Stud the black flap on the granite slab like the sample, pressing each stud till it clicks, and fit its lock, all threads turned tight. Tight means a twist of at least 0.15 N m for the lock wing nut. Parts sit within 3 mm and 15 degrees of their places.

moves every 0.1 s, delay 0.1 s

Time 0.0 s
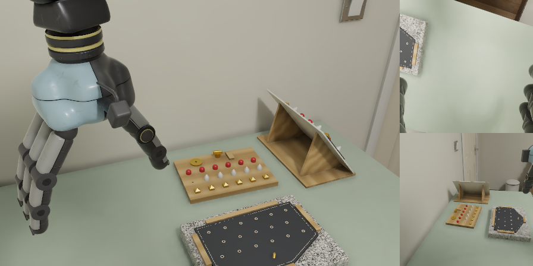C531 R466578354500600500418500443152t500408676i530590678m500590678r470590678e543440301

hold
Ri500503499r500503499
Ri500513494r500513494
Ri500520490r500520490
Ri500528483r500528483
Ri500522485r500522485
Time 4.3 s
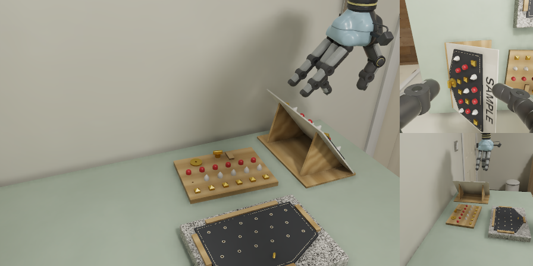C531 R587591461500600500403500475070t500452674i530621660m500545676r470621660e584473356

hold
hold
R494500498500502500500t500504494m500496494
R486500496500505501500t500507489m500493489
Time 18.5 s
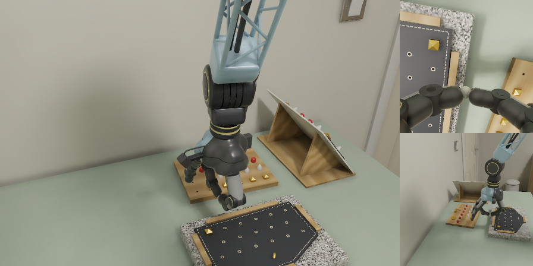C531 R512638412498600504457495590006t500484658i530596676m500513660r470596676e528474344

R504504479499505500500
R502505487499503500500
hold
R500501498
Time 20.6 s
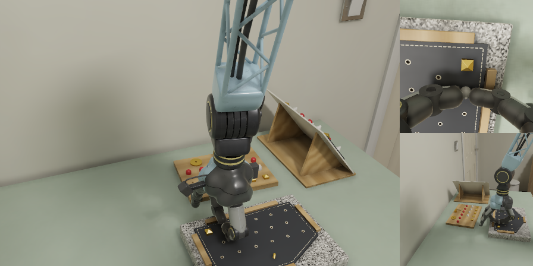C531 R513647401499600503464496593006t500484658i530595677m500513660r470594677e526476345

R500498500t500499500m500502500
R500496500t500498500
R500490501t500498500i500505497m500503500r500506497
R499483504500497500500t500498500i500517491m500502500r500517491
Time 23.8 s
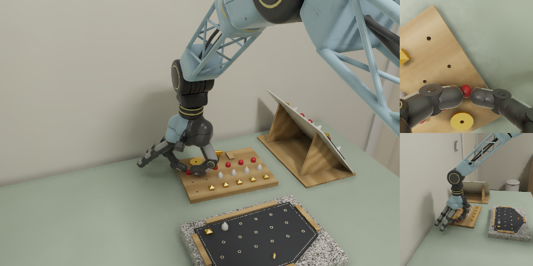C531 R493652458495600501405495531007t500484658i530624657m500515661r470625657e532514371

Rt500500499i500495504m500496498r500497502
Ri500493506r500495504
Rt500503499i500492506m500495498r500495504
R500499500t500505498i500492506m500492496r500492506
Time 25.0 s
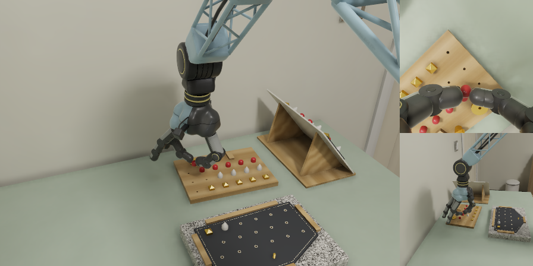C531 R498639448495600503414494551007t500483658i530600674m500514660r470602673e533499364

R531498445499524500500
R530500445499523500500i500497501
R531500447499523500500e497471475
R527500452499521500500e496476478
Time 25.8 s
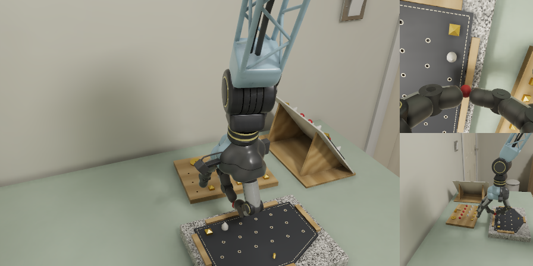C531 R520639409497600506458493590007t500483658i530594676m500514660r470598675e534472345

R506505490499505500500
R503503496
hold
R500499500499500499500
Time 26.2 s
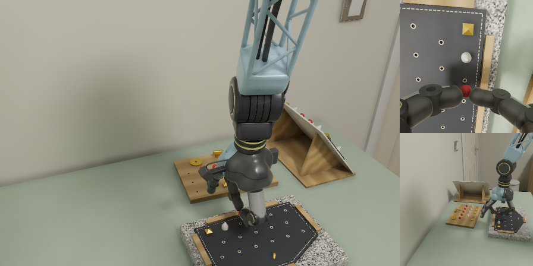C531 R522640405498600505463494593007t500483658i530594676m500514660r470598675e534471344

hold
R500500500500500500500
hold
hold
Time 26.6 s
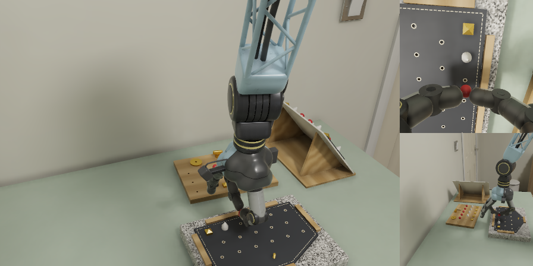C531 R523640405498600505463495593007t500483658i530594676m500514660r470598675e533471344

R499505500t500509495i500501500m500485492
R499510500t500512493m500481489
R500513500m500481488
R500511500t500513492m500480488
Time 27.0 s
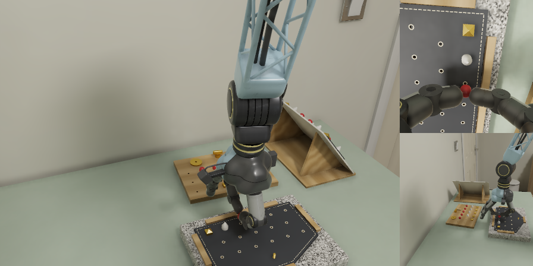C531 R522643405498600505463495593007t500483659i530595676m500514661r470598675e533472345

R500509500i500499500
R500508500
R501509500
R501509500
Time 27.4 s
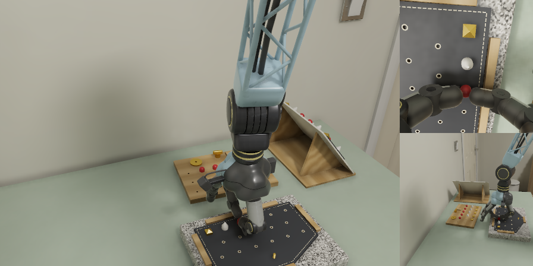C531 R522646405498600505463495593007t500483658i530594676m500514660r470598675e533475347

R501510500
R500509500
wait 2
R500506500t500507497m500489495
R500503500t500500501m500499500
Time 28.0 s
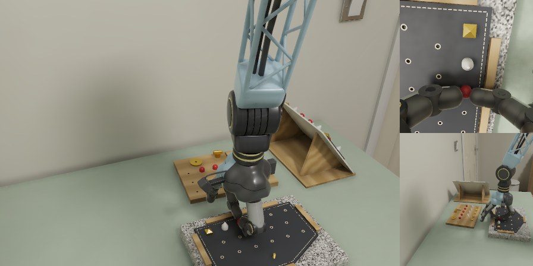C531 R522647405498600505463495593008t500483657i530594676m500514660r470598675e533475348

R500502500t500499500m500501500
R500500500
Rt500498499m500502500
R500496500t500498500m500502500
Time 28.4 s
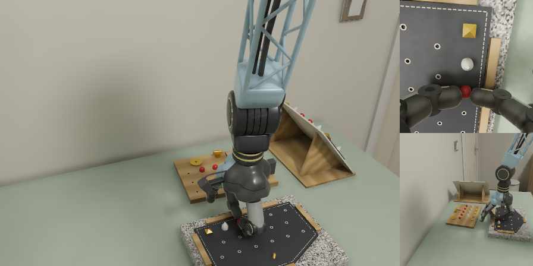C531 R522647405498600505463495593009t500482657i530594676m500515660r470598675e533475348

R500489500500501500500i500507497m500503500r500506497
R499483504500503500500i500516491m500502500r500515491
R496483521500509500500i500517491r500515491
R492487541500515500500i500516490r500513491
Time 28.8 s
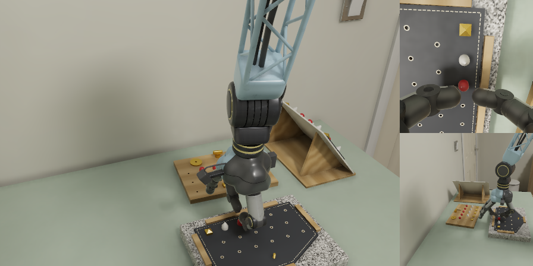C531 R522642406498600505467495594013t500481657i530604671m500517660r470607671e533473345

R488493558500520500500i500514491r500511492
R487497565500523500500i500512491r500509493
R486499567500525500500i500508493r500508493
R486500567501524500500i500504496
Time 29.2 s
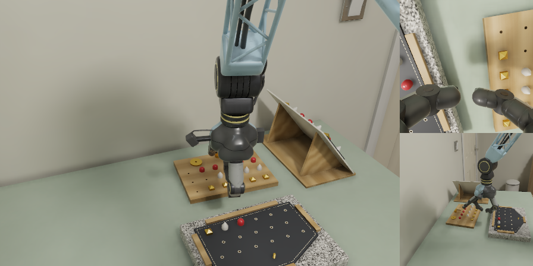C531 R517639430500600505496495600013t500481657i530622660m500517660r470621660e526481349

R488501562501522500500i500502498r500503497
R489502555501520501500i500503497r500505496
R491504545501516501500i500503497
R493506535502513500500i500505496r500503497
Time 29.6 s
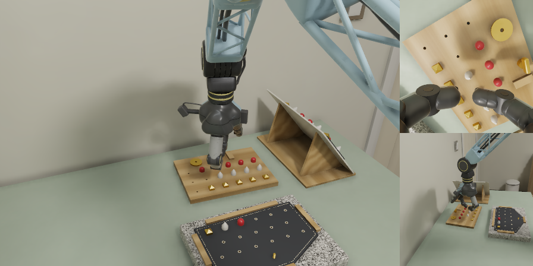C531 R513640455502600504528496596013t500481657i530621661m500517660r470623659e520500358

R495508522502509500500i500503497
R498508512501505501500
R500506504501502501500i500505496
Ri500503497
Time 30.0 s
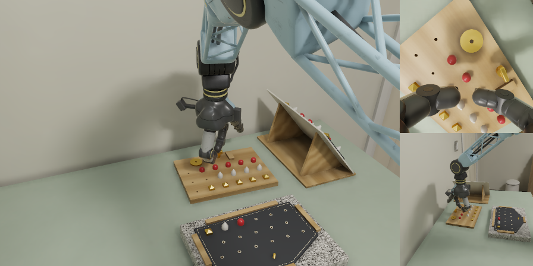C531 R511643463502600504538495592013t500481657i530620661m500517660r470624657e519511363

hold
R500499500i500505496
Ri500503497
hold
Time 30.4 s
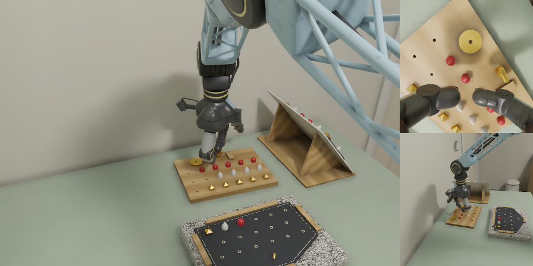C531 R511643463502600505538495592013t500481657i530621661m500517660r470624657e519511363

Ri500505496
Ri500503497
hold
R501499500i500505496
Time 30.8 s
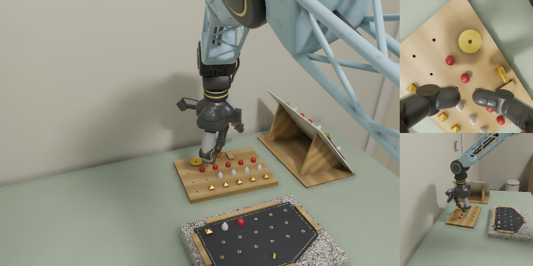C531 R511643463502600505538495592013t500481657i530621661m500517660r470624657e519510363

Ri500503497
hold
R500504500i500505496
R499511501i500503497
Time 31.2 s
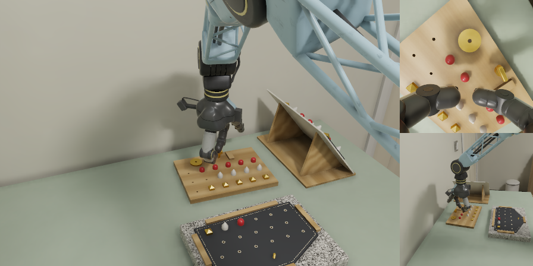C531 R511643463502600505538495592013t500481657i530619662m500517660r470624657e519510363

R499517501
R500520501i500505496e495516504
R500517500i500503497e496513503
R500512500
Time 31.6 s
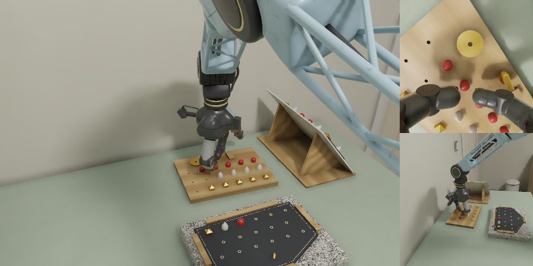C531 R511650464502600505538495592013t500481657i530620661m500517660r470625657e518515365

R501507500t500503501i500504496m500496500
R501504500t500505501m500495500
Rt500505500m500495500
Rt500505500m500495500
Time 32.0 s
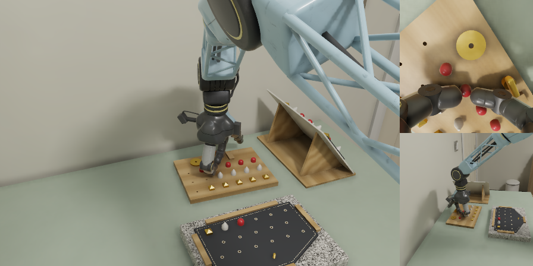C531 R511653464502600505538495592008t500483658i530620661m500514660r470624657e518518365

Rt500500499i500504496m500497499r500499501
Rt500501498i500501499m500497497r500494505
Ri500499500r500493506
Rt500503498i500499500m500496498r500492506
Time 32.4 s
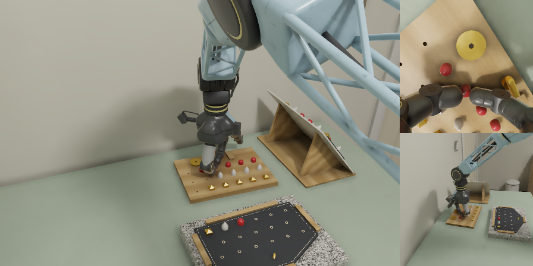C531 R511653464502600505538495592007t500483658i530618663m500514660r470622660e518517365

Rt500504498m500495498r500493505
R500499500t500506497i500501499m500491496r500492505
R500497500t500508496i500501500m500487494r500492505
R500491500i500499501r500492505
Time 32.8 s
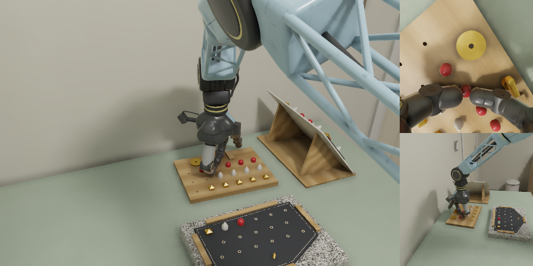C531 R511652464502600505538495592007t500483658i530612667m500514660r470612666e518517365

R500483498500499500500i500498501m500487493r500493504
R503473492500494500500i500496503r500493504
R507468482500488499500r500493504
R513473466500483499500i500496503r500494503
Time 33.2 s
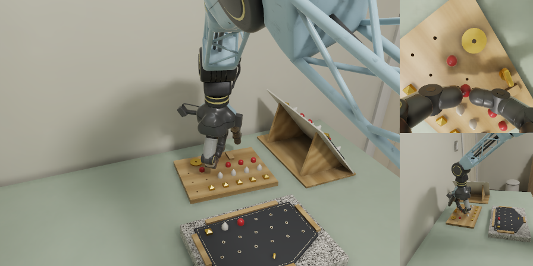C531 R512644462501600506533494594007t500483659i530610669m500513661r470604671e519512363

R518484451499480500500i500498501r500494503
R522493443499479500500r500494503
R523497442499479499500
R522500442499479499500i500497501
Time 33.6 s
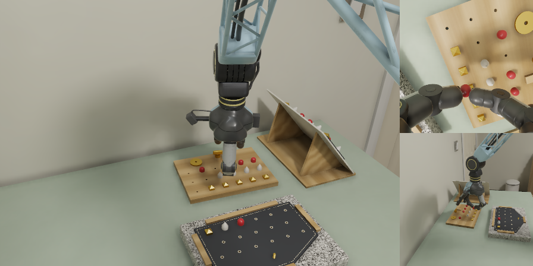C531 R519638442500600506505494600007t500483659i530607671m500513661r470597675e524491355

R520501444499480500500i500496502
R519500450499482500500i500495503
R516500456499485499500i500494503
R513502464499488499500
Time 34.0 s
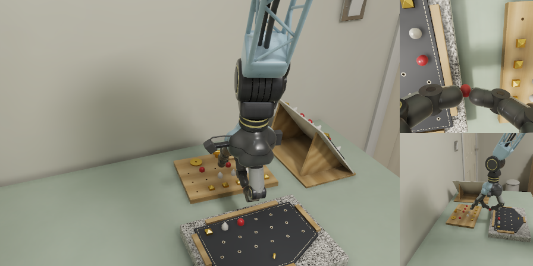C531 R527638419498600506477493597007t500483659i530603673m500513661r470595676e534476349

R510503472499490500500
R508504482499493500500i500497501
R504504490499496500500i500497501
R501503496
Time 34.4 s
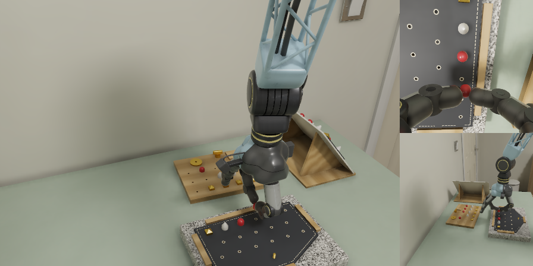C531 R531639409498600506464494593007t500483659i530597675m500513661r470595676e539471346

R501501499499500500500
hold
hold
R500505500t500510494m500485491
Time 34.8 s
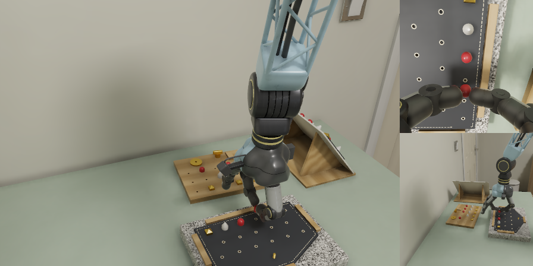C531 R531640408498600505464495593007t500483659i530596676m500513661r470595676e540471347

R500510501t500513492m500481488
R500512501i500499500
R500511500m500480488
R500509499
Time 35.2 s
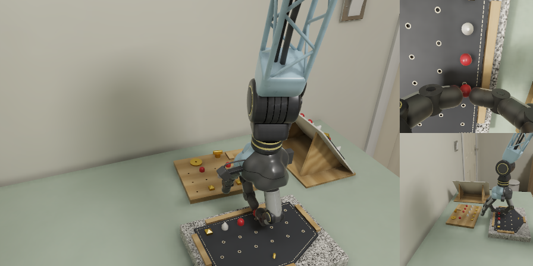C531 R531644409498600505464495593007t500483659i530595676m500513661r470595676e539473349

R500508500
R500509500
R500509500
R500509500
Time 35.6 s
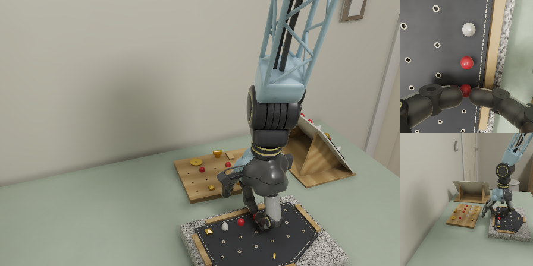C531 R531647409498600505464495593007t500483658i530594676m500514660r470595676e539475351

R500508500
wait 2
R500505500t500507497m500489495
R500503500t500500501m500499500
R500502500t500499500m500501500
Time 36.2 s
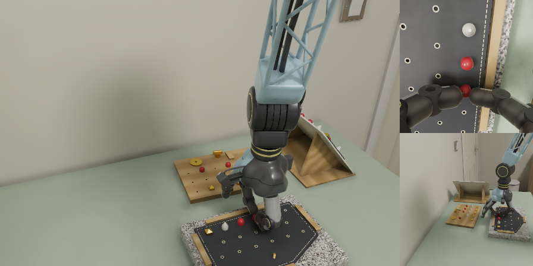C531 R531647408498600505464495593007t500483658i530594676m500513660r470595676e539476351

R500500500
R500499500t500498500m500502500
R501496500t500498500i500502499m500502500r500502499
R501490500500499500500t500498500i500506498m500503500r500505498
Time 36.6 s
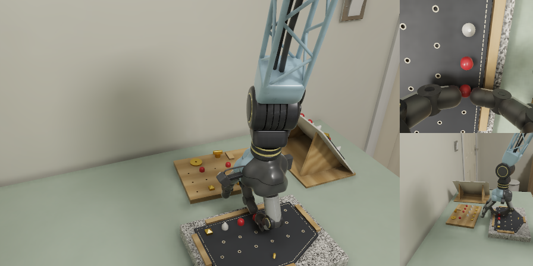C531 R531647408498600505464495593010t500482658i530594676m500515660r470595676e539475351

R501484503500498500500t500499500i500515492r500517491e498491491
R503483518501493500500i500517490r500520488e503495497
R505486537501487500500i500516490r500519488
R510492554501483500500i500513491r500513490
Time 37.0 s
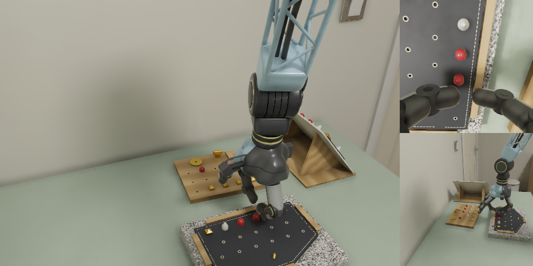C531 R532641413498600506457494590013t500480658i530609668m500517660r470612667e540473349

R512497562501481501500i500510492r500509493
R512499564501480501500i500508493
R512500564502480501500r500503497
R511501559502482502500r500501499
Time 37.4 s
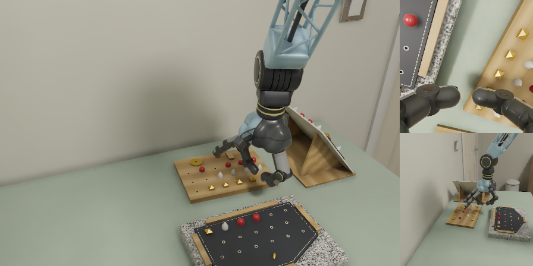C531 R537639439495600505434493575014t500480658i530622659m500517660r470624658e549481358

R509501551502484502500i500502499
R508503541502487501500
R506506532502490501500
R503508520501493501500
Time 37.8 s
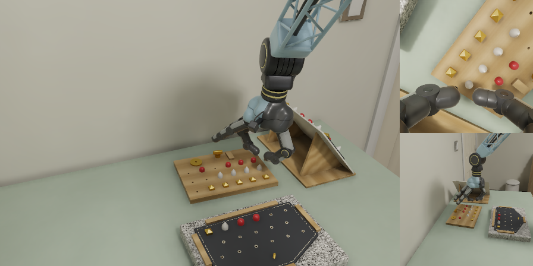C531 R540640459493600505419491558014t500480658i530625656m500517660r470625657e558493368

R502508510501496501500
R500505503
hold
hold
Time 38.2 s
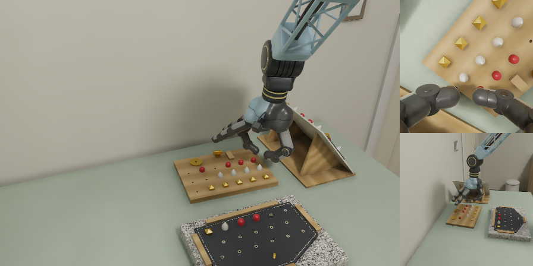C531 R541643463491599505416490554014t500480658i530625657m500517660r470625657e561499372

hold
R500507499
R500515499500499500500
R500520499
R500519500
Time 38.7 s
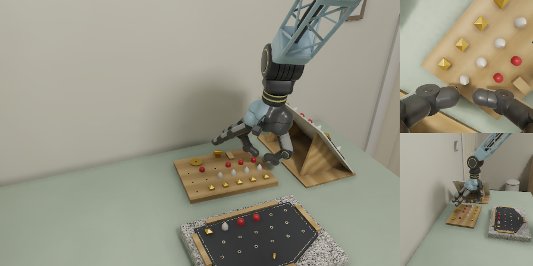C531 R541646462491599505416490554014t500480658i530625657m500517660r470625657e561500373

R500515499
R500510500t500502500m500498500
R500504500t500505500m500495500
R500502500t500505500m500495500
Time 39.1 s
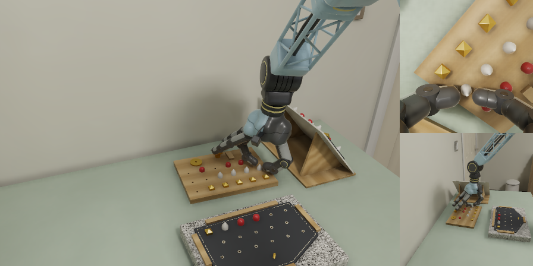C531 R541652462491599505416490553013t500480658i530625657m500517660r470625657e561505375

Rt500505500m500495500
R500501500t500501500m500498500
R500501499t500500499i500498502m500496498r500498502
Ri500495504r500494505
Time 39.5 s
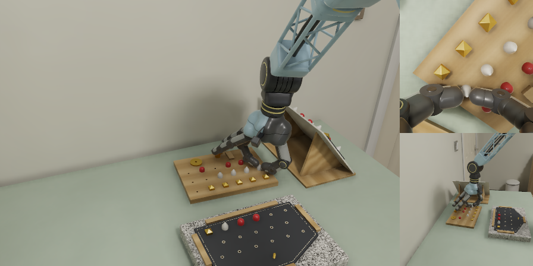C531 R541653463491599506416490553006t500484659i530625657m500514661r470625657e561505375

Rt500501498i500495505m500495497r500493506
R500499500t500504497i500494505m500492495r500493506
R500497500t500507496i500492506m500489493r500492506
R500490500i500492506m500489494r500492506
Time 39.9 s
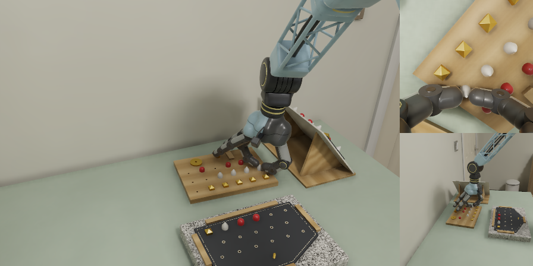C531 R541653462491599505416490553006t500483658i530619662m500513660r470618662e561505375

R500482498500502500500i500492506r500493505
R500471490500507499500i500492505r500492505
R499466478500513499500i500492505r500493504
R498473459499517498500i500493504m500489494r500494504
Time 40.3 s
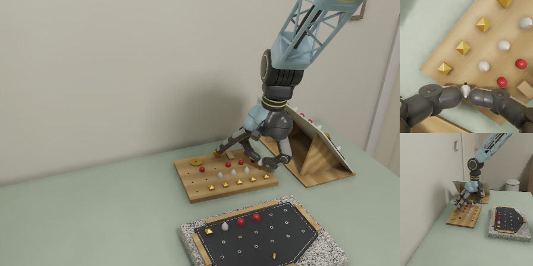C531 R541646461492599506418490557006t500483658i530610669m500513660r470609669e560499372

R499485443498519498500i500493504r500494503
R499495436497520498500
R499498436497520499500i500495502r500497501
R499500441497519499500i500496502r500496502e478475475
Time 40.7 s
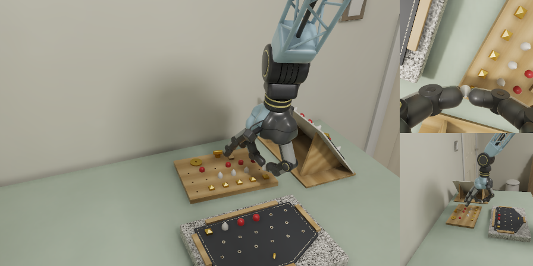C531 R541638440495600506436492577006t500483658i530601674m500513660r470601674e553482360

R499501448498516499500e480481478
R499502458498513499500i500496502r500495502e485487483
R500503467498510499500e489492489
R500504479498507499500e492496494
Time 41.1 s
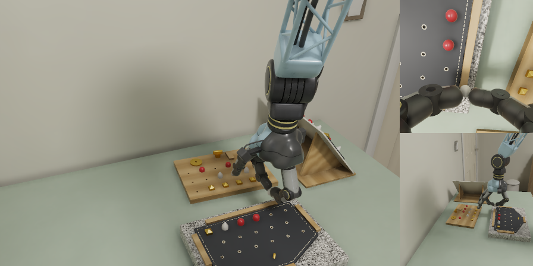C531 R540639418498600505456494590006t500483658i530597676m500513660r470597676e546473351

R500505487498504499500
hold
R500501499
hold
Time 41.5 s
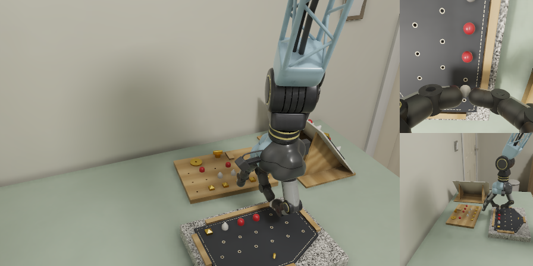C531 R540640412499600504463496593006t500483658i530595677m500513660r470595676e544472349

hold
hold
hold
R500505500500501500500t500511493i500501499m500484491r500501500
R499510500t500512493i500500499m500482490
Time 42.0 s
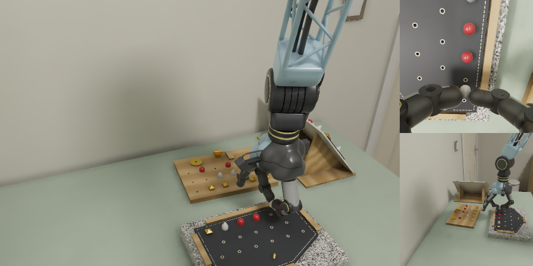C531 R540640412499600503463497593006t500483658i530595677m500513660r470595676e544472349

R499512500r500499500
R500510501t500513492r500499500
R501509500
R500508500i500500501
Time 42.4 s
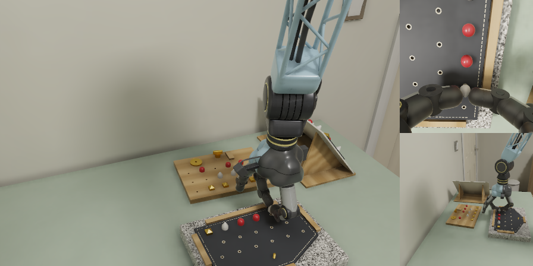C531 R540644412499600503464497593006t500483658i530595676m500513660r470594676e543475352

R500509500
R500509500
hold
Rt500512493m500481489
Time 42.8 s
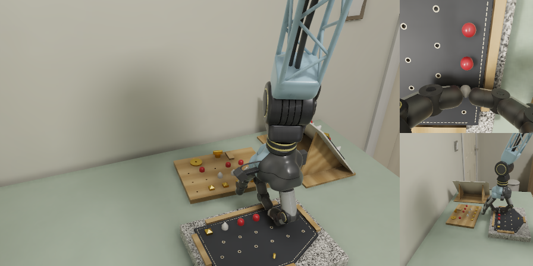C531 R540647412499600503464496593006t500484658i530595676m500513660r470595676e543477353

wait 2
R500505500t500506497m500490495
R500503500t500501500m500499500
R500502499t500499500m500501500
R500500499
